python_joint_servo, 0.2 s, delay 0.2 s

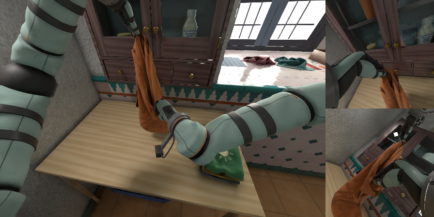R joints 111 39 -95 127 30 -83 137, 454 95 1111, 58 41 -71, 58 41 71, 0, tips 13 37 104, 18 43 106, 3 39 106. L joints 100 51 -30 88 108 -141 139, 569 178 1342, 34 -34 -88, -81 -58 -9, 0, tips 14 -35 105, 18 -45 106, 3 -38 105. Torso joints 255. Base. Head 10 33. Camera 142 16 1392, 76 14 -64, 17 -98 -2
right.servo_j([1.929, 0.688, -1.660, 2.221, 0.520, -1.454, 2.383])
right.gripper.move(0.000)
right.move_thumb(0.013, 0.037, 0.104)
right.move_index(0.018, 0.043, 0.106)
right.move_middle(0.003, 0.039, 0.106)
left.servo_j([1.741, 0.886, -0.525, 1.537, 1.892, -2.469, 2.420])
left.gripper.move(0.000)
left.move_thumb(0.014, -0.035, 0.105)
left.move_index(0.018, -0.045, 0.106)
left.move_middle(0.003, -0.038, 0.105)
torso.move(0.255)
base.move(0.000, 0.000, 0.000)
head.move(0.174, 0.576)

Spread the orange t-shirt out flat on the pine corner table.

right.servo_j([1.943, 0.721, -1.646, 2.222, 0.551, -1.402, 2.372])
right.move_thumb(0.017, 0.068, 0.086)
right.move_index(0.015, 0.020, 0.094)
right.move_middle(0.005, 0.027, 0.098)
left.servo_j([1.711, 0.901, -0.487, 1.556, 1.888, -2.450, 2.373])
left.move_thumb(0.017, -0.070, 0.086)
left.move_index(0.015, -0.022, 0.094)
left.move_middle(0.005, -0.027, 0.098)
